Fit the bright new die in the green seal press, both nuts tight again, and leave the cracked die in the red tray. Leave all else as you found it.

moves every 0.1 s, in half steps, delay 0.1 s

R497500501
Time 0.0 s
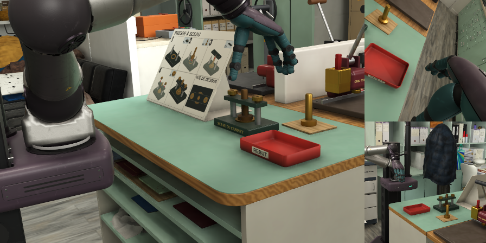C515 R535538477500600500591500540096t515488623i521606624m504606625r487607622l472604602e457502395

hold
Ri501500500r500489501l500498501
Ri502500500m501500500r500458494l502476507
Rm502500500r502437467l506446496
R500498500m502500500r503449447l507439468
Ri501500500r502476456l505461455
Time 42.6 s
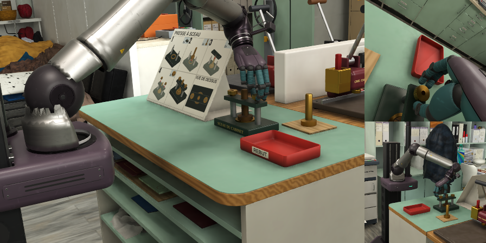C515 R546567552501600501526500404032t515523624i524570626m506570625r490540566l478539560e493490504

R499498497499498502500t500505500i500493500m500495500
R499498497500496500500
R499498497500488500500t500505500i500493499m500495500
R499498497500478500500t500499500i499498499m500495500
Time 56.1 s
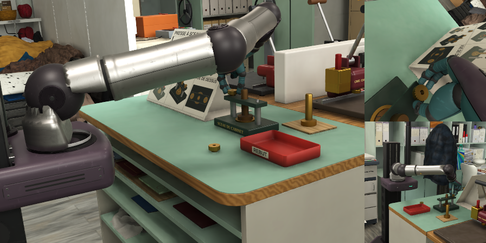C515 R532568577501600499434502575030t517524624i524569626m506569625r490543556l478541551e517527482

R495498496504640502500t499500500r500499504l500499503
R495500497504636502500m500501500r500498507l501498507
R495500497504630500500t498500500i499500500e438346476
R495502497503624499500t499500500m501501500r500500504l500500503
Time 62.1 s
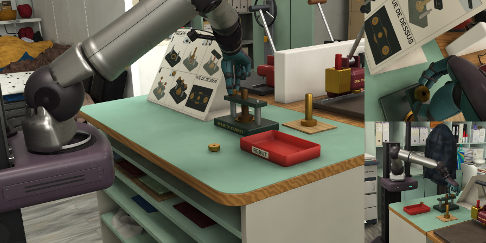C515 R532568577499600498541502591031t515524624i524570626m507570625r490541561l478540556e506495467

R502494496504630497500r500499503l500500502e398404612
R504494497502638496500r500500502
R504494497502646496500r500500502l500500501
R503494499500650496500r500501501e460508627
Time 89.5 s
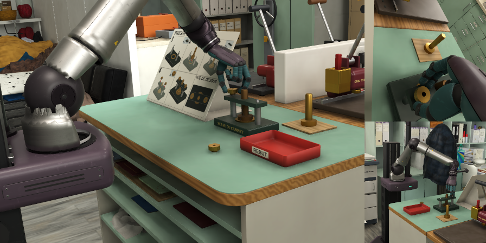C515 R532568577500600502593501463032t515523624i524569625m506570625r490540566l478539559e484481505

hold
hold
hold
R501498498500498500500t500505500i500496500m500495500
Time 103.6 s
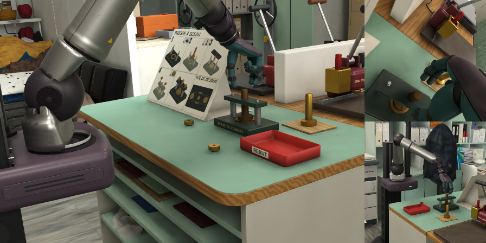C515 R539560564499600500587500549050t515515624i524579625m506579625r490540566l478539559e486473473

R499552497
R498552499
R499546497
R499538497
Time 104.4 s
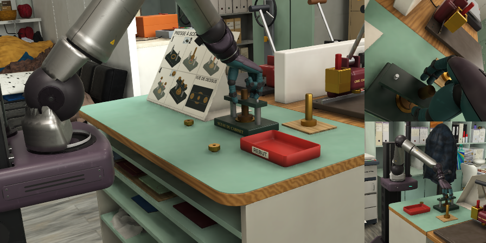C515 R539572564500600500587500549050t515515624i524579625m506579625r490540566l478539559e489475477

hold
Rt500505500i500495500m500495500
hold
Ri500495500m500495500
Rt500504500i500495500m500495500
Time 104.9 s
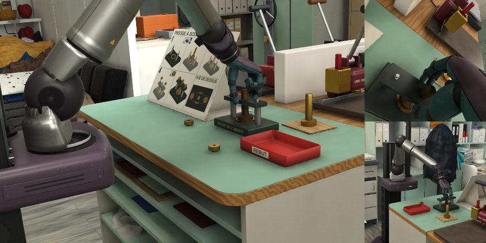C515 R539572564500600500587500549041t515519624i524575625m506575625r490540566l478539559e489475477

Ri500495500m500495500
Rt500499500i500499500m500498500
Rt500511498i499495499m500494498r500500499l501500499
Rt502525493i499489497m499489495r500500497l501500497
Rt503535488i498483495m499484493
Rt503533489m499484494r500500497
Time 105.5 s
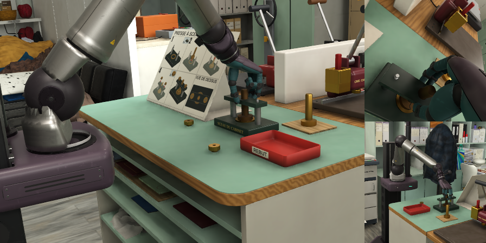C515 R539572564500600500587500549035t515521624i523572625m506572625r490540565l479539558e489475477

Rt503534488i498482495m500483494r500500497l501500498
Rl501501498
Rr500500497l500501498
Rr500500497l500500498
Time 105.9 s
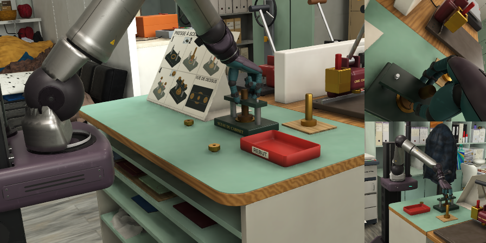C515 R539572564500600500587500549034t515522624i523571625m507571625r490540561l479540555e489475477

hold
Rr500501497l500501498
R499486497
R499468497e496496489
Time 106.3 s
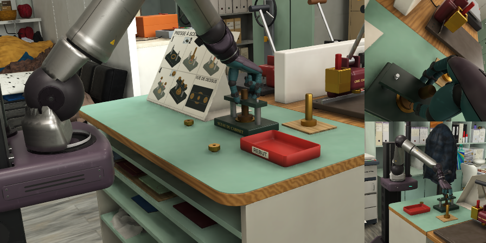C515 R539572564500600500587500548034t515522624i523571625m507571625r490541558l479540552e489475477

R499448497e491490482
R498434499r499501499l500501499e487486480
R493428496e481482480
R484430492e475478479
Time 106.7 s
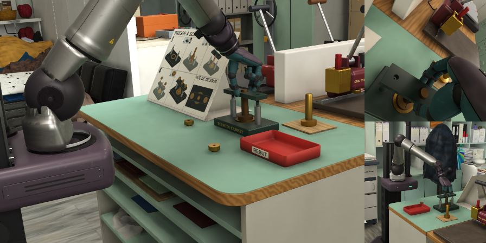C515 R539566564500600500587500548034t515522624i523571625m507572625r490542556l478542551e488474475

R461446481500500500500e462470477
R432476466e446460478
R406514456e436458484
R393550450e437462496
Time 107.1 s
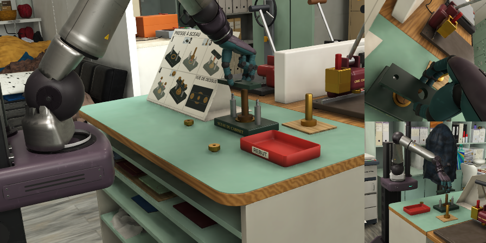C515 R533559562500600500587500548034t515522624i523571625m507572625r490542556l478542551e482469471

R395580451e453474510
R407604454e478490527
R425620463e509508540
R443626472e541528547
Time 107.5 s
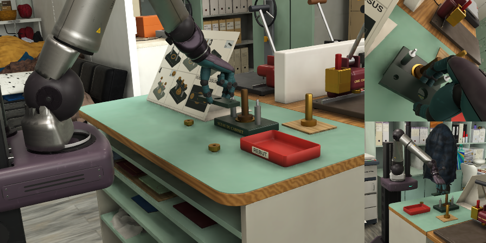C515 R518571555501600500588499548034t515522624i523571625m507571625r490542556l478542551e474464472

R462616481e558542544
R477594489e560544536
R487562494e543536526
R495532497e526522515
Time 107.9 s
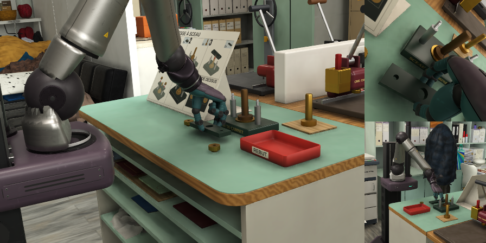C515 R512589552500600500588500548034t515522624i523571625m507571625r490542556l478542551e481469478

Re510510507
hold
hold
hold
R499500497t502518496i499491499m499491498
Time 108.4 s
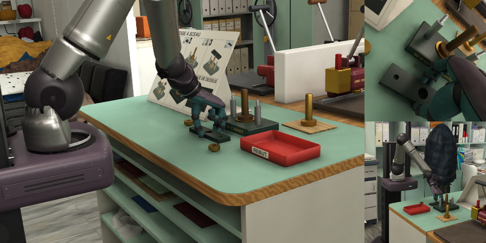C515 R512592552500600500587500548035t515522624i523571625m507572625r490542556l478542551e484472480

Rt500501500i500499500m500499500
Rt500498500i500502500m500502500
Rt500496500i500504500m500504500
Rt500494500i500506500m500506500r500499502l500499501
Rt500494500i500507500m500506500r501497503l500500503
Ri500507500m500505500r500499506l500499503
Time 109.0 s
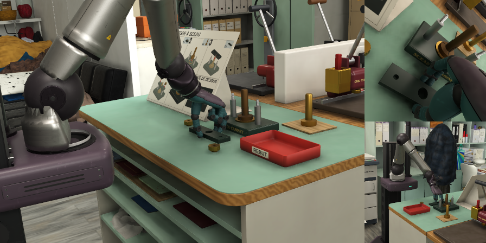C515 R512592552500600500587500548044t515517624i523576625m507576625r490541557l478541551e484472480

Rm499504500l501498506
R499500497r500500503
R499496497t500504500i500499500m500499500r500500505l501499505
R499482497t501512499i500494500m500494499r500500502l500500501
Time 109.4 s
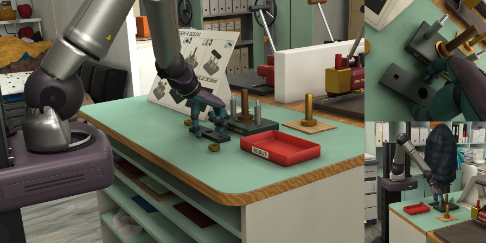C515 R512592552500600500587500548051t515515624i523581625m506580625r490540563l479539558e484472480

R501458498t501519497i500491499m500491498r500501498l500500498
R506426501t501517497i500490499m500491498r500500497l501500497
R517396506t499492501i500501500m500503501r500500502l500500501
R531380513r500499503l500500502
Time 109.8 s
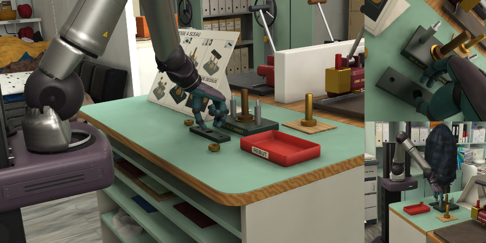C515 R512585552500600500588500548024t516532622i523571624m506571623r490540562l479539556e480469478

R548374521t499486502r500500502e457472456
R566380530r500500501l500500501e489492463
R584392537e520510472
R595414542e546526489
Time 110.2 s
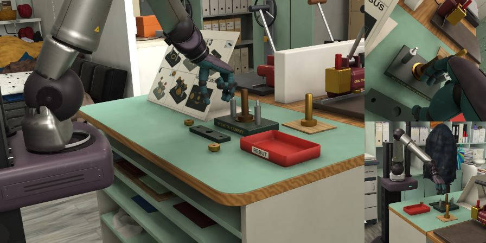C515 R520567556501600500588499548045t515517624i523577625m506578625r490540565l478539559e472464472

R602438546e564538502
R594468540e564542514
R572498531e556538518
R543514517
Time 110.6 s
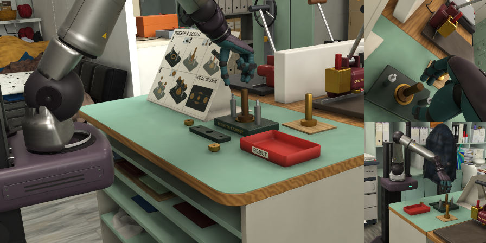C515 R535558563500600500587500548046t515517624i523577625m506578625r490540566l478539559e480468471

R521514508
hold
hold
hold
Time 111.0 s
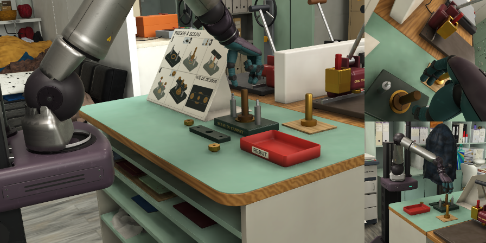C515 R539560564500600500587500549046t515517624i523577625m506578625r490540566l478539559e485472473

hold
R499520497
R499538497
R499548497
R498542499
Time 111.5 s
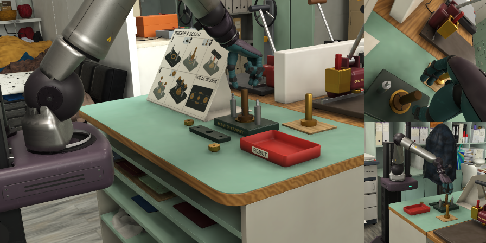C515 R539562564500600500587500548046t515517624i523577625m506578625r490540566l478539559e485472474

R498528499
hold
hold
hold
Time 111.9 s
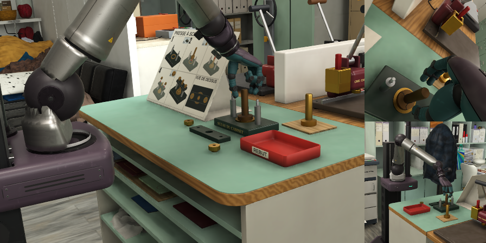C515 R539568564500600500587500548046t515517624i523577625m506578625r490540566l478539559e487473476

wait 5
R499496497
hold
hold
hold
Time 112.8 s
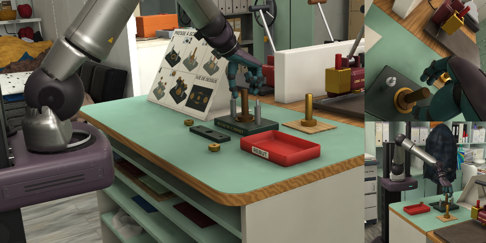C515 R539568564500600500587500548046t515517624i523577625m506578625r490540566l478539559e487473476

hold
Rt500505500i500496500m500496500
hold
Rt500505500i500496500m500496500
Rt500504500i500496500m500496500
Rt500504500i500496500m500496500
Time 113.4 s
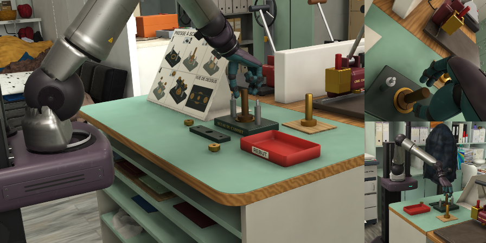C515 R539568564500600500587500548037t515521624i523573625m506574625r490540566l478539559e487473476

Ri500496500m500496500
Rt500504500i500496500m500496500
Rt500504500i500496500m500496500
Rt500504500i500496500m500496500
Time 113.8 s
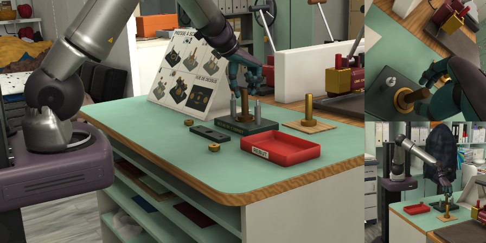C515 R539568564500600500587500548028t515525624i523568625m506569625r490540566l478539559e487473476

Rt500504500i500496500m500496500
Rt500504500i500496500m500496500
Rt500504500i500496500m500496500
Rt500499500i500496500m500496500
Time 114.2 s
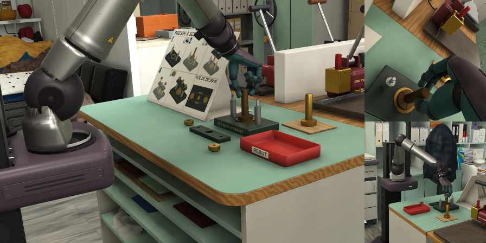C515 R539568564500600500587500548019t515530624i523563625m506564625r490540566l478539559e487473476

Ri500496500m500496500
Ri500501500m500495500
Rt500505499i500499499m500499499
Rt501514496i499495498m500496497r500501498l501500498
Rt501517495i499493498m500495497r500500497
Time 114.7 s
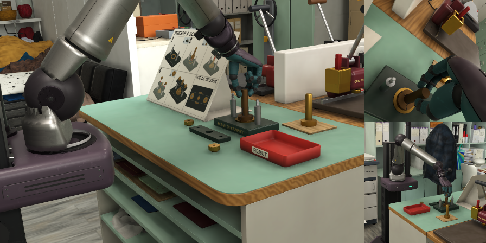C515 R539568564500600500587500548015t515530624i523560625m506560625r490540566l478539559e487473476

Rt501514496m500493497l501501497
Rr500500497
Rr500500497l500500498
Rl500500498
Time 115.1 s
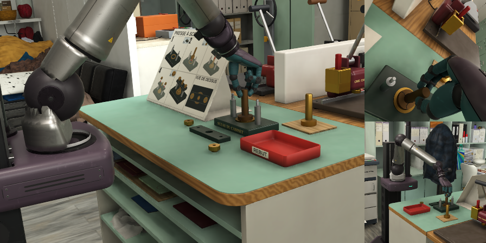C515 R539568564500600500587500548013t515532624i523559625m507560625r490540562l479540556e487473476

Rr500500497l500500498
hold
Rr500501497l500501498
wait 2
Rm499494498r500501499l500501498
R499486497
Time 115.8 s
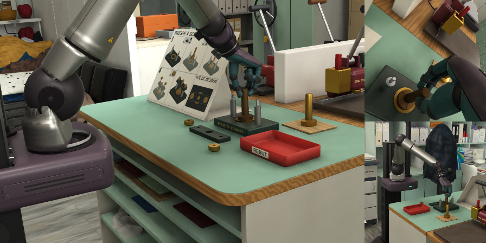C515 R539568564500600500587500548013t515532624i523559625m507560625r490541557l478541552e487473476

R499468497
R501438494500504500500i499493498r499501499e486486480
R503406484500510500500t501515495i499492497m500493496e471476472
R508382461500522500500t501517494i498491497m500492496r499501499e454466466
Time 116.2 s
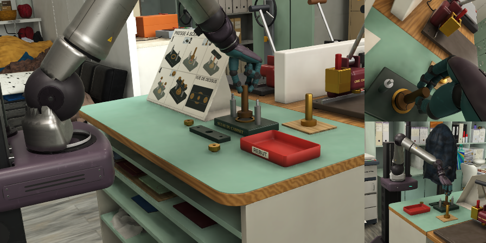C515 R539563564500600500588500548013t515532624i524559625m506560625r490542556l478542551e486472475

R515372434500540500500t502519493i498490496m500491495e436456466
R518382404500558500500m500491496
R523402380500574500500r500501500
R529432360500586500500
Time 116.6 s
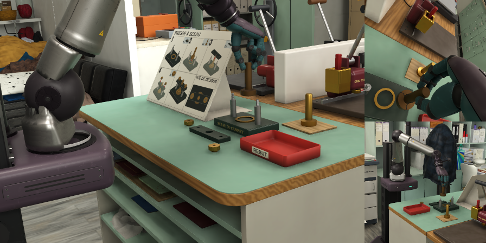C515 R541545555500600500596500528012t515533624i524559625m506560625r490543556l478542551e477466470

R532460349498594499500
R534490345498596499500e466484497
R535516343498596499500e490496497
R533546351498592499500
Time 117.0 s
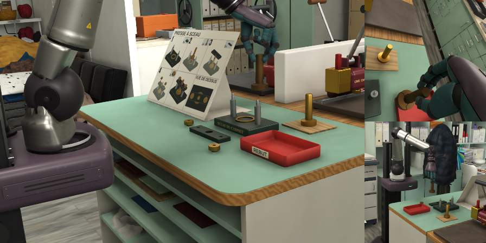C515 R546540533500600500598500481012t515533624i524559625m506560625r490543556l478542551e466461469

R529576363498584499500
R523598391500568500500
R516606421500550500500
R509596449498530499500
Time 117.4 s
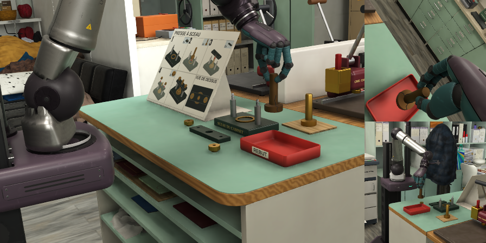C515 R551551513500600500581500442012t515533624i524559625m506560625r490543556l478542551e469462469

R502574472498516499500
R500548487
hold
R499508497
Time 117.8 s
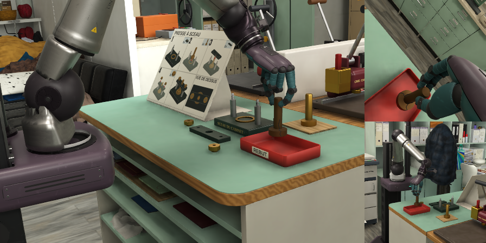C515 R552563508500600499575499434012t515533624i524559625m506560625r490543556l478542551e475465470

hold
hold
hold
R498510499e513508497
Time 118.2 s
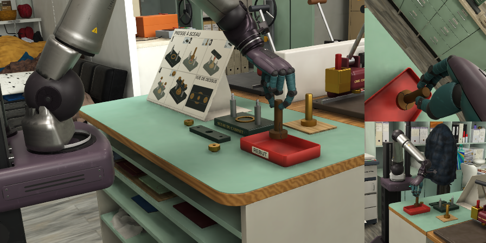C515 R552564508500600499575499434012t515533624i524559625m506560625r490543556l478542551e476466471

R498522499498500499500
R497532501
R497534501496500498500
R496532500
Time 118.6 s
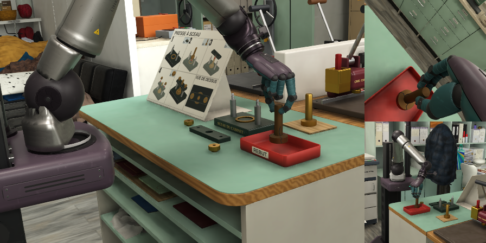C515 R552567509501600499575499434012t515533624i524559625m506560625r490543556l478542551e478467471

R496530500
R498524499
R498520499
hold
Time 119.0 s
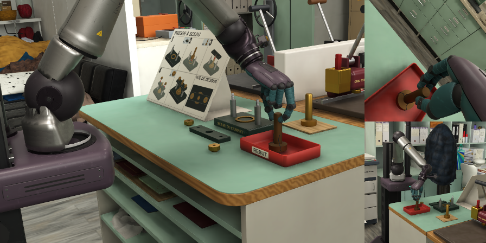C515 R551572509501600498575498434012t515533624i524559625m506560625r490543556l478542551e480468472

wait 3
R499500497t501509497i499495498m500496498
Rt500499500i500499500m500499500
Rt500498500i500502500m500502500
R498500499t500496500i500504500m500504500
Rt500493500i500509500m500509500r500499502l500499501
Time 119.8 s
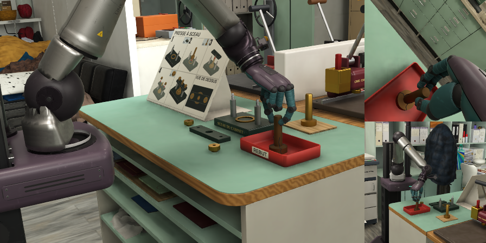C515 R551573509501600497575497434015t515531624i524560625m506560625r490543556l478542551e481469473

Rt500493500i500509500m500509500r500500504l501497503
Rt500496500m500506500r500499504l500499504
Rr500497504l500499503
Rr500497504l501499506
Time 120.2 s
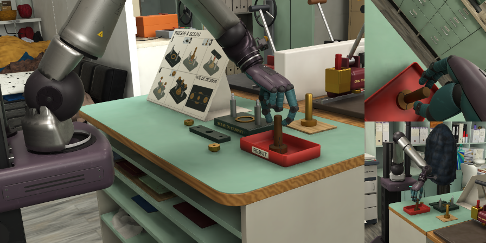C515 R551573509501600498575497434031t515524624i524569625m507570625r490543559l478540553e481469473

R499494497r500499504
R499480497r500501503
R499460497r500500502
R505446509r500500502
